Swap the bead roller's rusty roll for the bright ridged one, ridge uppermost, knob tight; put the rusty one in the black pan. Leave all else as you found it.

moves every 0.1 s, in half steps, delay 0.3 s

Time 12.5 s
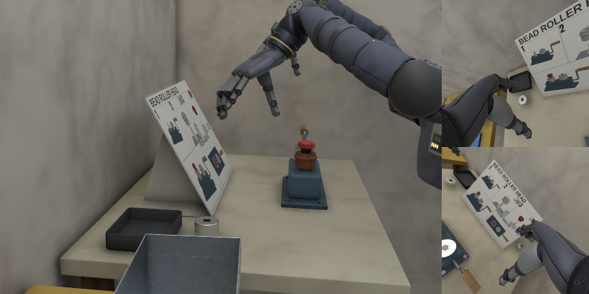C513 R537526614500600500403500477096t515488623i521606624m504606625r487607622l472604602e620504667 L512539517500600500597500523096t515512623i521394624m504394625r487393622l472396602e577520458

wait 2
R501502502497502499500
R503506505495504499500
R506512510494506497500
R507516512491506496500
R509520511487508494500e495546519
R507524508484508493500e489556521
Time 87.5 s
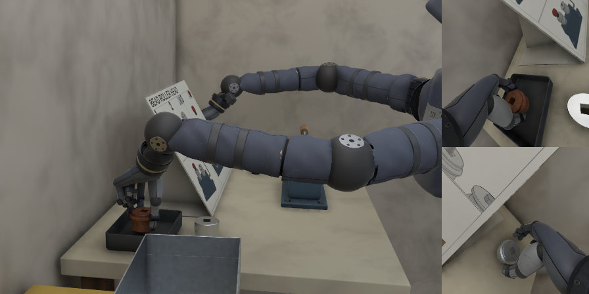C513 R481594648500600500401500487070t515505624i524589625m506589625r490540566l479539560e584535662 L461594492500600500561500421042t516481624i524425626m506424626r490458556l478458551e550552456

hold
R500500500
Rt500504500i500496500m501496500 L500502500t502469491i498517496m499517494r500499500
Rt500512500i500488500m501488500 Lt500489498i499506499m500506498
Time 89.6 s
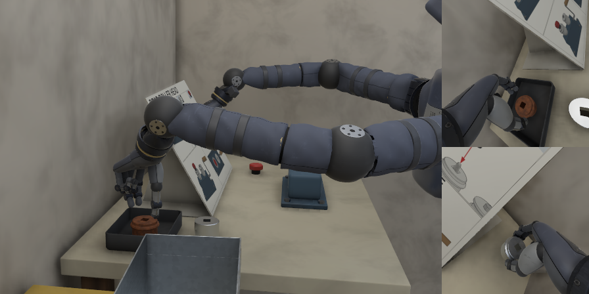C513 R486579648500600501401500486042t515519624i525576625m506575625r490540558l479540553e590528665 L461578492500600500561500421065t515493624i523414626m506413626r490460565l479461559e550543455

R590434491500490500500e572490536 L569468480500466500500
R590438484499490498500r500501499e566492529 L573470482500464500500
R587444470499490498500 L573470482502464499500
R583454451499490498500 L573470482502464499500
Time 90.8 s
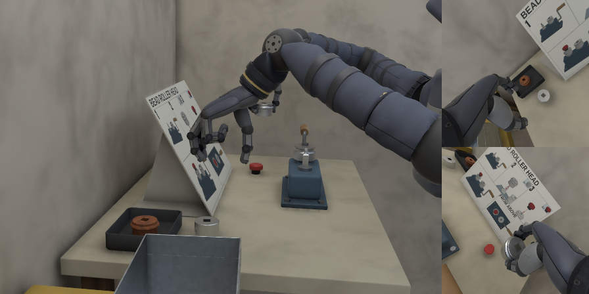C513 R532554615500600500406500467042t515519624i525576625m506575625r490542556l478542551e614519676 L505552480499600500599501486064t515493624i523414626m506413626r490459566l479461560e579536421

R536500400499494498500e457464467 L548478488501476497500
R538500399500494500500e453462460 L534486491499484498500
R538500399500494500500e451458452 L519494496499492498500
R536502400498494501500e450458446 L506498499
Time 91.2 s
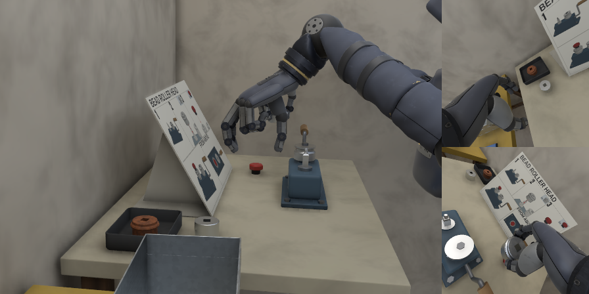C513 R539555596500600500407500463042t515519624i525576625m506575625r490542556l478542551e606512670 L517547476499600500600501507064t515493624i523414626m506413626r490459566l479461560e584534418

R535500402e450456434
R534500408e451460433 L500500500500500500500
R527508428e461470442
R520518451499500498500e470484457
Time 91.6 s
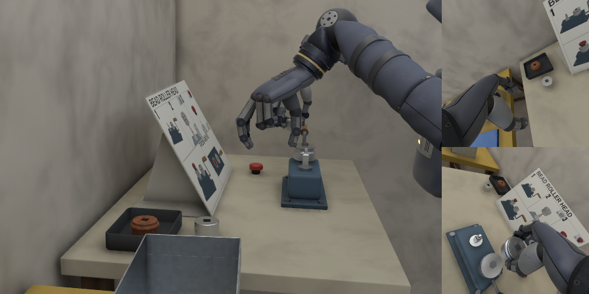C513 R547556571500600500409500459042t515519624i525576625m506575625r490542556l478542551e595503659 L520546475500600500599500512064t515493624i523414626m506413626r490459566l479461560e584533418

R510526478e481498476
R503530494
R500518500
R501504502
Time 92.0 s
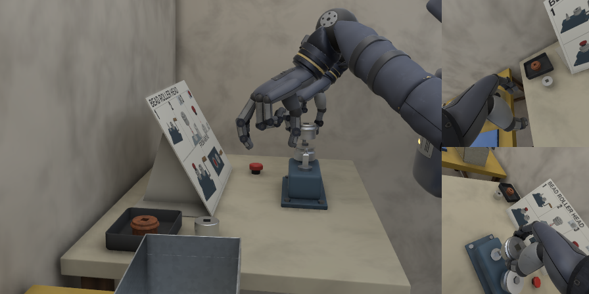C513 R551559560500600500409500459042t516519624i525576625m506575625r490542556l478542551e587499649 L520546475500600500599500513064t515493624i523414626m506413626r490459566l479461560e584533418

hold
hold
hold
R500500500500502500500
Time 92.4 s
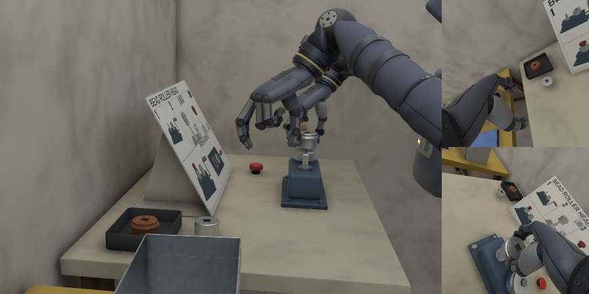C513 R551562560500600500409500459042t516519624i525576625m506575625r490542556l478542551e587500649 L520546475500600500599500513064t515493624i523414626m506413626r490459566l479461560e584534418

R501504502500504500500
R503508501
R503508501
R500508500
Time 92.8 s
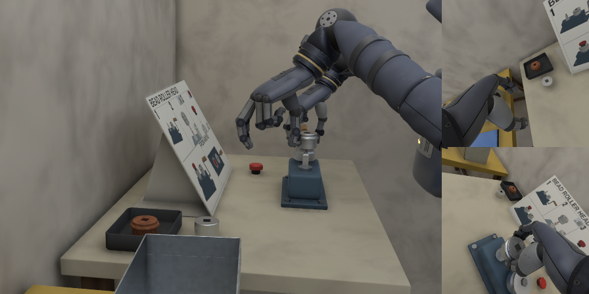C513 R551563560500600500408500460042t516519624i525576625m506575625r490542556l478542551e586501649 L520546475500600500599500513064t515493624i523414626m506413626r490459566l479461560e584534418

R500508500
R502508499
R503508501
R501508502
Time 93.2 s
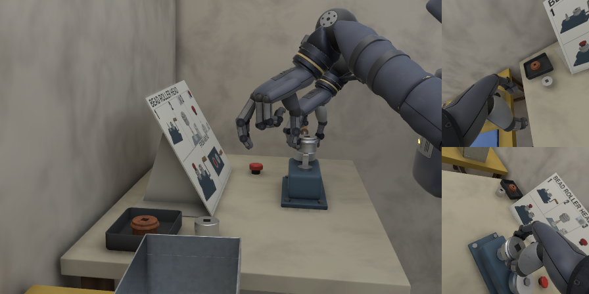C513 R551566560500600500408500461042t516519624i525576625m506575625r490542556l478542551e585502649 L520546475500600500599500513064t515493624i523414626m506413626r490459566l479461560e584534418

R500508500
R500506500
R502508499
R503508501
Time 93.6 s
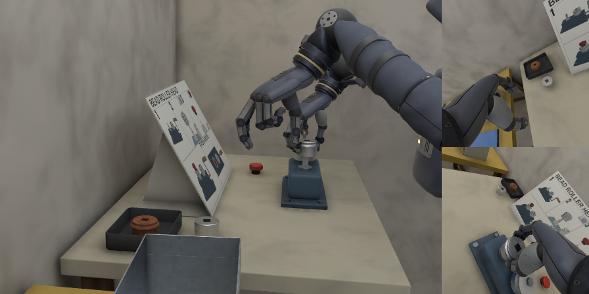C513 R551568560500600500408500461041t515519624i525576625m506575625r490542556l478542551e584503649 L520546475500600500599500513064t515493624i523414626m506413626r490459566l479461560e584534418

R503508501
R503508501
R502510499t504538487i496476494m500479492r500501499
R502510499
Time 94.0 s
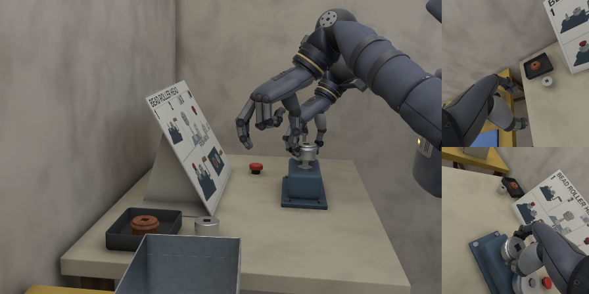C513 R551570560500600500408500461041t515519624i525576625m506575625r490542556l478542551e584504649 L520546475500600500599500513064t515493624i523414626m506413626r490459566l479461560e584534418

R502508499
R503508501
R503508501
R502508499e498498497
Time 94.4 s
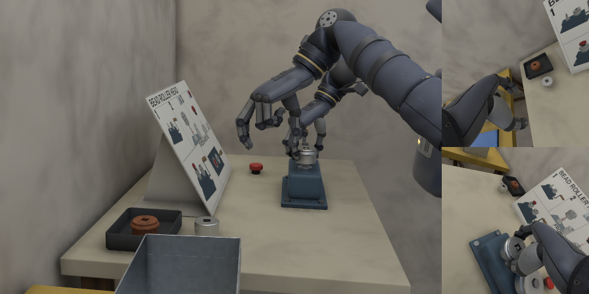C513 R551573560500600500408500461042t515519624i523576625m506575625r490543556l478542551e582505648 L520546475500600500599500513064t515493624i523414626m506413626r490459566l479461560e584534418

R502508499e497498495
R503506501e498500497
hold
hold
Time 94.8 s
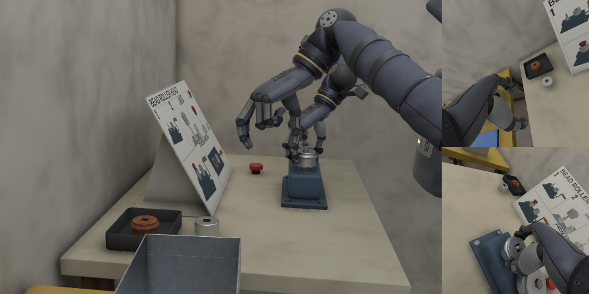C513 R551575560500600500408500461042t515519624i523576625m506575625r490543556l478542551e582505648 L520546475500600500599500512064t515493624i523414626m506413626r490459566l479461560e584533418

hold
R502496499
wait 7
R502500499t502528492i498483496m500485495
Rt500508499i499495499m500495499
Rt500499500i500501500m500501500
Rt500498500i500502500m500502500
Rt501497500i500503500m500503500
Rt501496500i500504500m500504500r500500501
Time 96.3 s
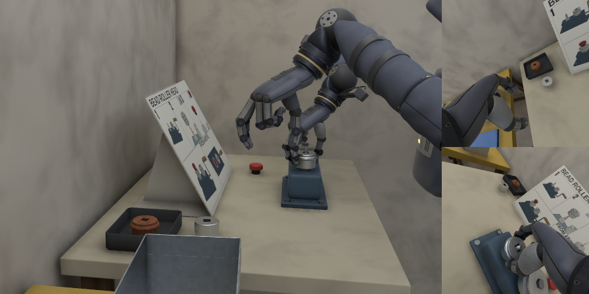C513 R551575560500600500408500461044t515518624i523577625m505576625r490543556l478542551e582506648 L520546475500600500599500513064t515493624i523414626m506413626r490459566l479461560e584533418

Rt501487500i500513500m501513500r500499502l500499501
Rt500489500i500510500m501511500r500498506l501498505
Rt500493500i500506500m501507500r500499504l500498504
Rr500499506
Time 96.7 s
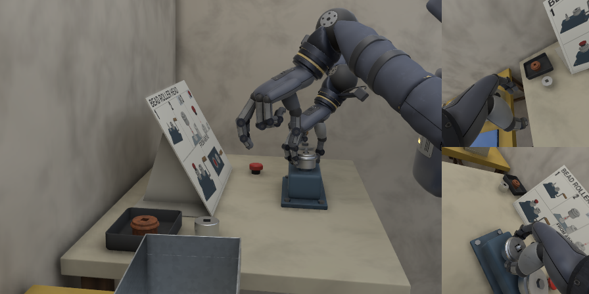C513 R551575560500600500408500461052t515514624i523581625m505580625r490543556l478542551e582506648 L520546475500600500599500513064t515493624i523414626m506413626r490459566l479461560e584533418

R501494502r500499505l500499505
R501476502r500499505
R501454502r500500502
R499430503r500500501
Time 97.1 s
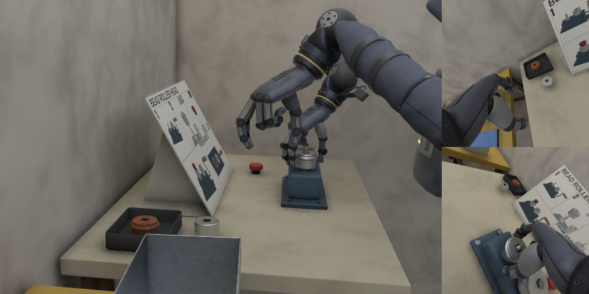C513 R551575560500600500408500461070t515505624i523589626m506589625r490541562l478539555e582505648 L520546475500600500599500513064t515493624i523414626m506413626r490459566l479461560e584533418

R496416509500496500500
R483428533500480500500
R470454559500462500500
R459484580500450500500e546560577
